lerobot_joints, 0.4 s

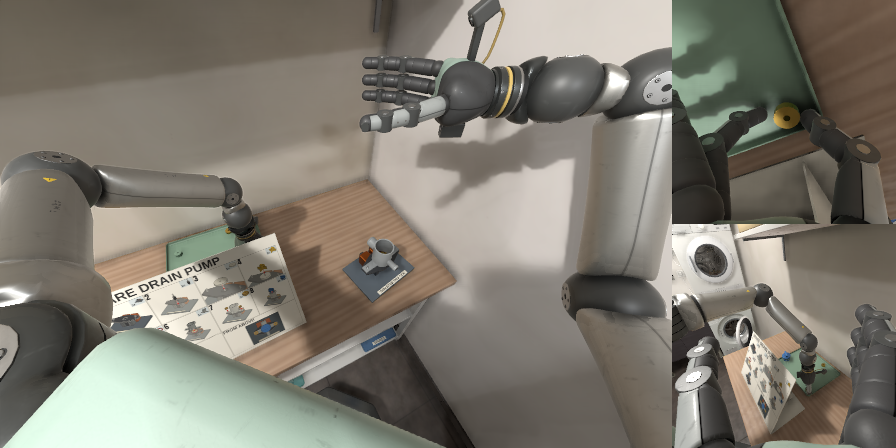R joints 63 14 -18 100 -78 21 160, 474 88 603, -23 97 -7, 97 23 -2, 126, tips 0 -75 145, 23 74 147, 0 74 147, -23 74 147. L joints 85 61 -121 92 -54 -3 -135, 471 426 23, 0 0 -100, 25 -97 0, 32, tips 0 26 145, 23 -99 133, 0 -24 147, -23 -100 131. Torso joints 836. Base. Camera 129 27 739, 62 21 -76, 32 -95 0
{"right_j1.pos": 62.6, "right_j2.pos": 13.6, "right_j3.pos": -18.5, "right_j4.pos": 99.9, "right_j5.pos": -78.0, "right_j6.pos": 21.4, "right_j7.pos": 160.2, "right_grip.pos": 100, "right_thumb_x.pos": 0.0, "right_thumb_y.pos": -75.3, "right_thumb_z.pos": 145.1, "right_index_x.pos": 23.0, "right_index_y.pos": 73.6, "right_index_z.pos": 146.7, "right_middle_x.pos": 0.0, "right_middle_y.pos": 73.6, "right_middle_z.pos": 146.7, "right_ring_x.pos": -23.0, "right_ring_y.pos": 73.6, "right_ring_z.pos": 146.7, "left_j1.pos": 85.5, "left_j2.pos": 60.9, "left_j3.pos": -121.4, "left_j4.pos": 91.7, "left_j5.pos": -54.3, "left_j6.pos": -3.2, "left_j7.pos": -135.3, "left_grip.pos": 25, "left_thumb_x.pos": 0.0, "left_thumb_y.pos": 25.5, "left_thumb_z.pos": 145.1, "left_index_x.pos": 23.0, "left_index_y.pos": -98.6, "left_index_z.pos": 132.7, "left_middle_x.pos": 0.0, "left_middle_y.pos": -24.1, "left_middle_z.pos": 146.9, "left_ring_x.pos": -23.0, "left_ring_y.pos": -100.3, "left_ring_z.pos": 131.2, "t1.pos": 835.9, "forward.pos": 0.0, "left.pos": 0.0, "turn_left.pos": 0.0}

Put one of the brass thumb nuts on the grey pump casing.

{"right_j1.pos": 62.6, "right_j2.pos": 13.6, "right_j3.pos": -18.5, "right_j4.pos": 99.8, "right_j5.pos": -78.0, "right_j6.pos": 21.5, "right_j7.pos": 160.2, "right_grip.pos": 100, "right_thumb_x.pos": 0.0, "right_thumb_y.pos": -75.3, "right_thumb_z.pos": 145.1, "right_index_x.pos": 23.0, "right_index_y.pos": 73.6, "right_index_z.pos": 146.8, "right_middle_x.pos": 0.0, "right_middle_y.pos": 73.6, "right_middle_z.pos": 146.8, "right_ring_x.pos": -23.0, "right_ring_y.pos": 73.6, "right_ring_z.pos": 146.8, "left_j1.pos": 85.5, "left_j2.pos": 60.9, "left_j3.pos": -121.4, "left_j4.pos": 91.7, "left_j5.pos": -54.4, "left_j6.pos": -3.2, "left_j7.pos": -135.3, "left_grip.pos": 6, "left_thumb_x.pos": 0.0, "left_thumb_y.pos": 17.2, "left_thumb_z.pos": 145.2, "left_index_x.pos": 23.0, "left_index_y.pos": -102.6, "left_index_z.pos": 128.7, "left_middle_x.pos": 0.0, "left_middle_y.pos": -15.4, "left_middle_z.pos": 146.9, "left_ring_x.pos": -23.0, "left_ring_y.pos": -103.1, "left_ring_z.pos": 128.5, "t1.pos": 835.9, "forward.pos": 0.1, "left.pos": 0.0, "turn_left.pos": 0.0}
